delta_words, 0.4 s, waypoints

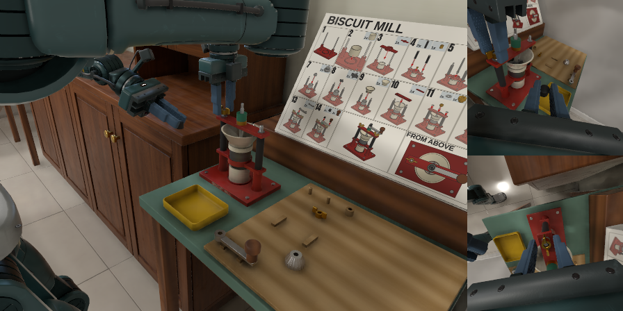R -15 281 776, 2 100 -1, 73 -1 69, 30. L -116 287 702, 82 42 -38, -42 -1 -91, 17. Base. Camera 466, 2 47 88, 100 -3 0

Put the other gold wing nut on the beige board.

R left 1 tipaway 0 close 30 L right 0 tipaway 0 close 17 B500500500
